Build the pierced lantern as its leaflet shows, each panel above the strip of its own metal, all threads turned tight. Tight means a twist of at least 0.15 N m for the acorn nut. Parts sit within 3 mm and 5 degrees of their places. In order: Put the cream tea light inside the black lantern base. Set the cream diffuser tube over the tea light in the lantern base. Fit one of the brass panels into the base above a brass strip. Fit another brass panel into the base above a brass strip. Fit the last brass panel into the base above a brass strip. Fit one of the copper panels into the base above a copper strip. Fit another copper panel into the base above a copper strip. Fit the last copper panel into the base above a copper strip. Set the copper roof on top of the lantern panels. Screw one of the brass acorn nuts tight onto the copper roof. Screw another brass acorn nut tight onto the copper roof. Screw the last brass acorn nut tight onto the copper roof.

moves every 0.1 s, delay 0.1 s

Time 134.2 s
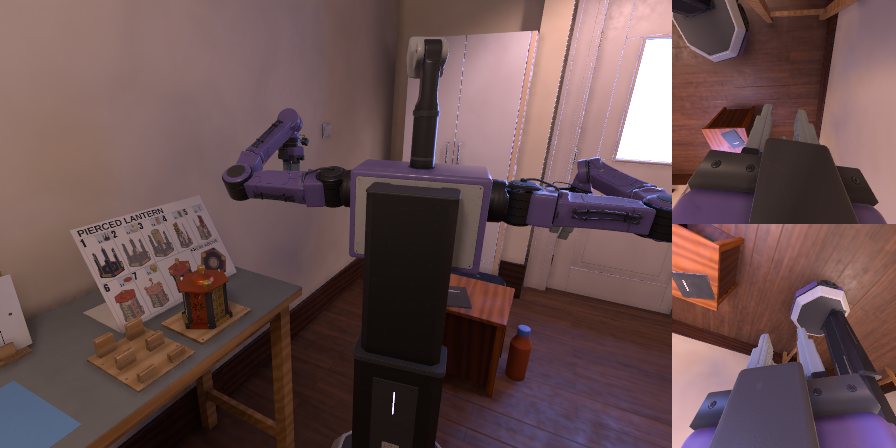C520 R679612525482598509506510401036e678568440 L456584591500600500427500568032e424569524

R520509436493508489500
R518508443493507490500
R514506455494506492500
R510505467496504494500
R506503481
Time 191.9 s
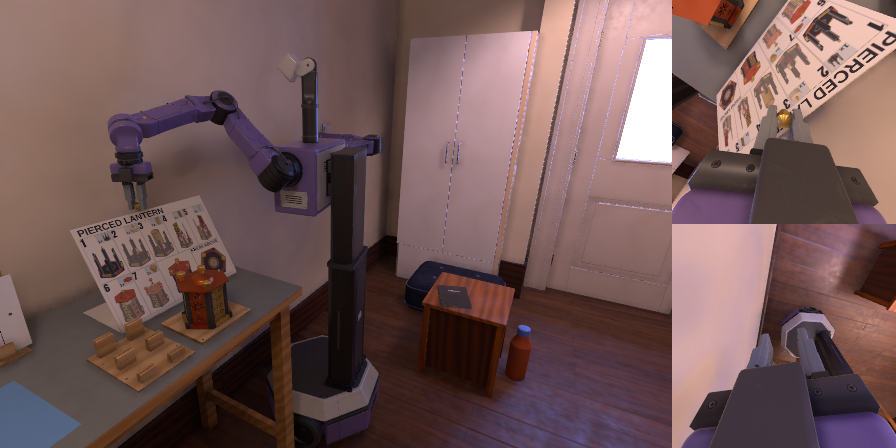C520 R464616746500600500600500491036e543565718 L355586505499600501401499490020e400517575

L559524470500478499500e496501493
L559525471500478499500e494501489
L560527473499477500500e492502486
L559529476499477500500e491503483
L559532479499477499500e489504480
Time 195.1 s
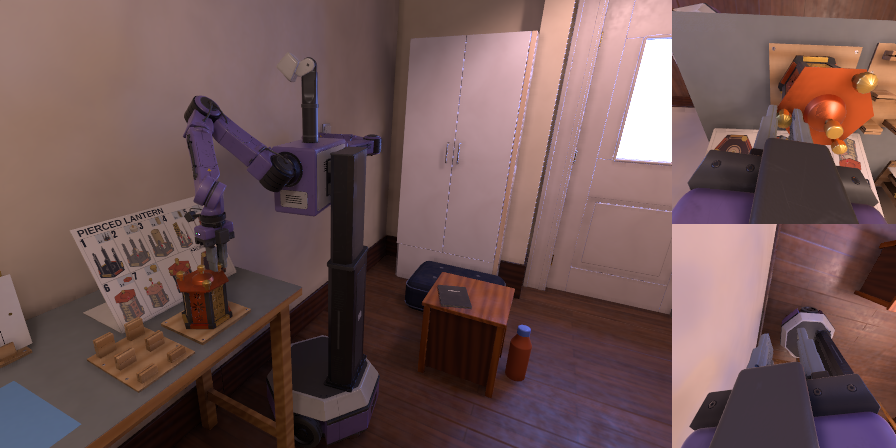C520 R464616746500600500600500491036e543564718 L414623486501600500438500422020e392521552

hold
L500501500500523500500e501499499
L500501500500545500500
L500501500500563500500e506494496
L500501500500568500500
L500501500500569500500e508492495
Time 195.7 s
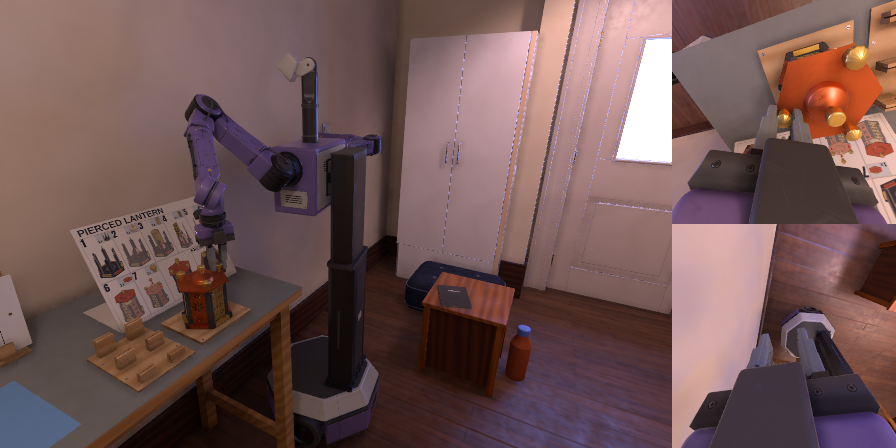C520 R464616746500600500600500491036e543564718 L414623486500600499412500453020e393520552

L500501500501569500500
L500501500501569500500e510491494
L500501500501569500500
L500501500500569500500e512490493
L499501500500569500500
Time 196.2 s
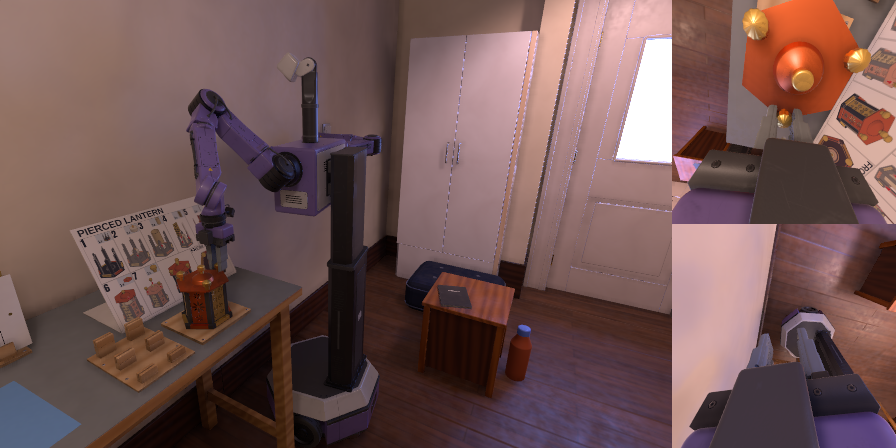C520 R464616746500600500600500491036e543565718 L414623486500600500409500541020e397516550

L499501500500569500500e514489492
L499501500500569500500
L500501500500569500500
L500501500500569500500e519488489
L500501500500569500500
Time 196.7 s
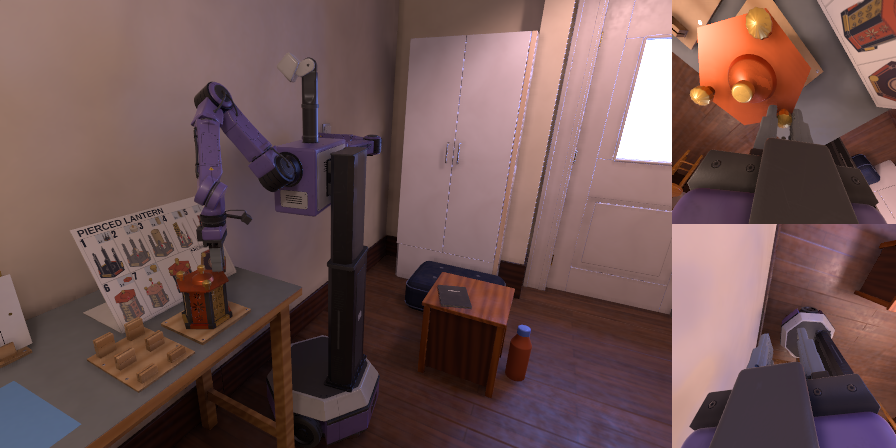C520 R464616746500600500600500491036e543565718 L414623486500600500498500600020e404510546

L500501500500569500500
L500501500500569500500e523488486
L500501500501569500500
L500501500501568500500
L500501500500565500500e525491486
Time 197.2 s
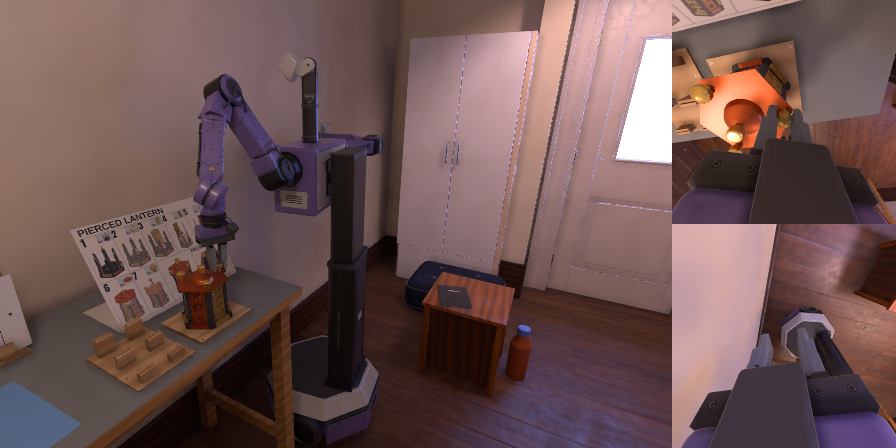C520 R464616746500600500600500491036e543565718 L414623486500600500584500554020e413505541

L500501500500546500500
L500501500500525500500
hold
hold
hold
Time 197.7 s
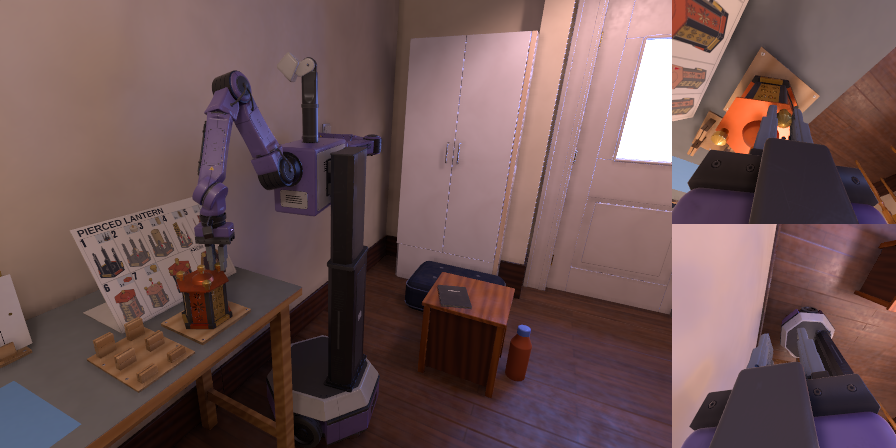C520 R464616746500600500600500491036e543564718 L414623486500600500600500496020e420503538

L500501500500476500510
L500501500500453500509
L499501500500435500500e474510513
L499500500500430500500
L499499500500429500500e472513515
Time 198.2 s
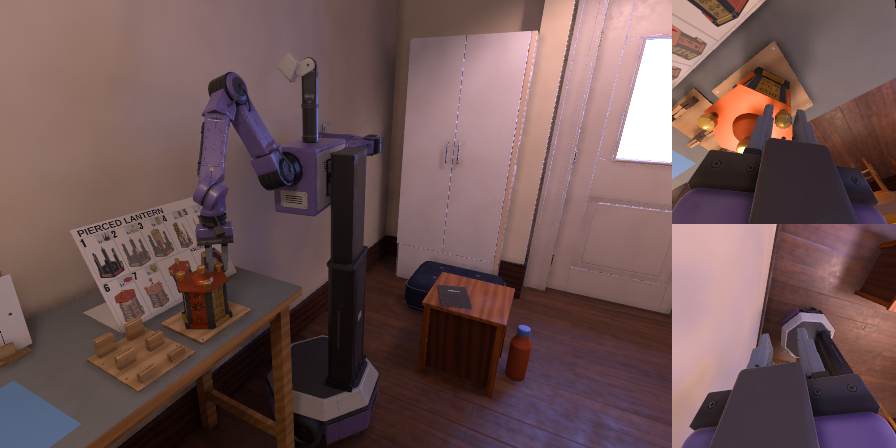C520 R464616746500600500600500491036e543565718 L414624486500600500593500537029e416504540

L500499500500430500500
L501499500500430500500e476514513
L501500500500430501500
L500500500500430501500e479515511
L500500499500430500500
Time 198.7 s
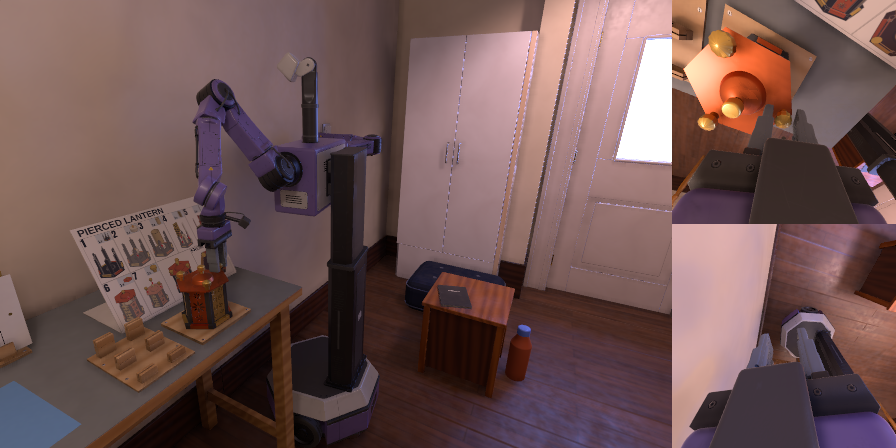C520 R464616746500600500600500491036e543565718 L414623486500600500515500599029e405510546

L500500499500430500500
L499500499500430500500e485513507
L500500500500429501500
L500500500500429500500e487512507
L500500500500429500500
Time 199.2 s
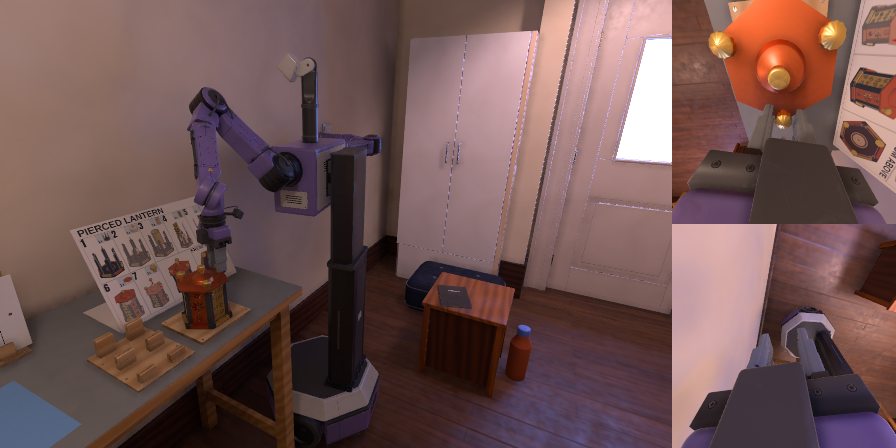C520 R464616746500600500600500491036e543565718 L414623486500600499429500571029e397515549

L500500500500430500500e489511505
L500500500500430501500
L500500500500430501500e491510504
L500500500500430500500
L500500500500430500500e492509504
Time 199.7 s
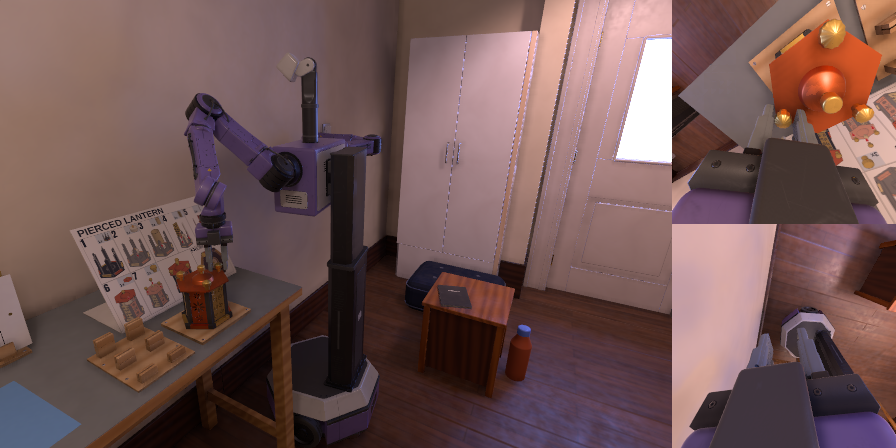C520 R464616746500600500600500491036e543565718 L414623486500600499406500465029e393520551

L500499500500429500500
L500500500500429500500e494507503
L500500500500429500500
L500500500500430500500e495507503
L500499500500430500500
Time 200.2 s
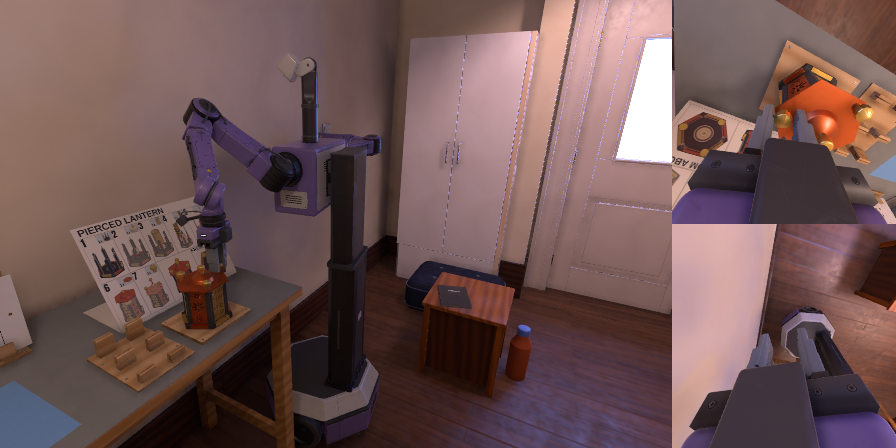C520 R464616746500600500600500491036e543565718 L414623486501600500473500404029e390523553

L500499500500430500500e495506502
L500500500500429500500
L501500500499433500500e496505502
L500500500500453500500
L500500500500475500500
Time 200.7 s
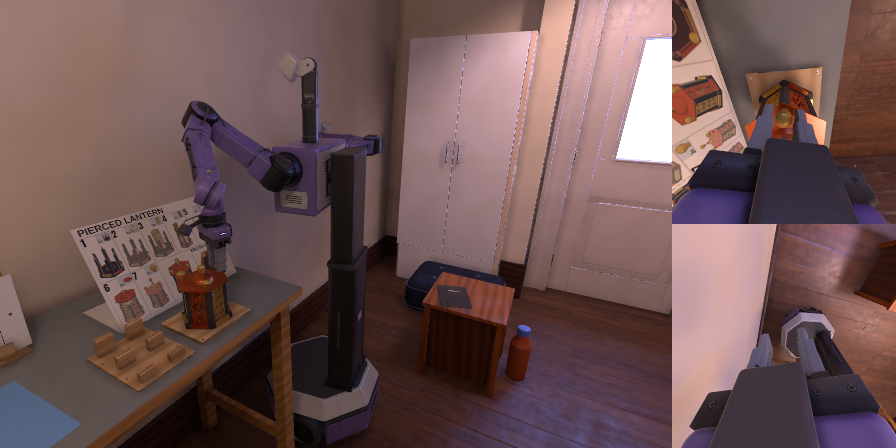C520 R464616746500600500600500491036e543565718 L414623486500600501576500435029e389525553

hold
hold
hold
hold
L500500500500523500471
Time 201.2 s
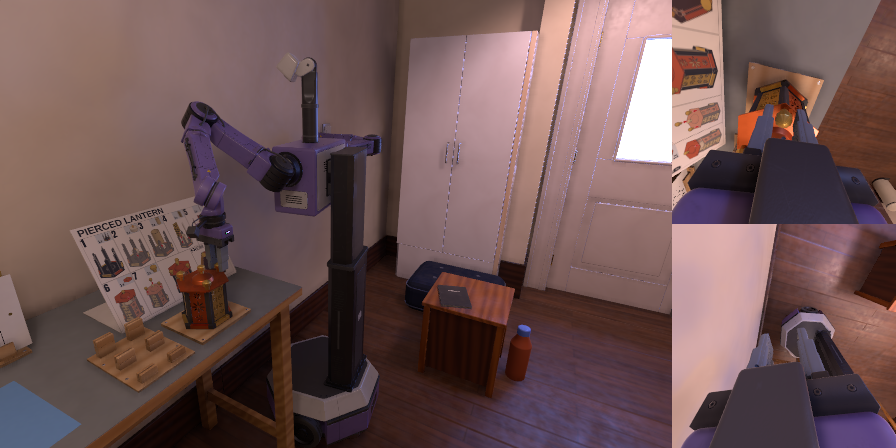C520 R464616746500600500600500491036e543565718 L414623486500600501589500454029e388525553

L500500500500546500500e501498500
L500500500500564500500
L500500500500569500500e502497500
L500500500500569500500
L500500500500570500500e503496499
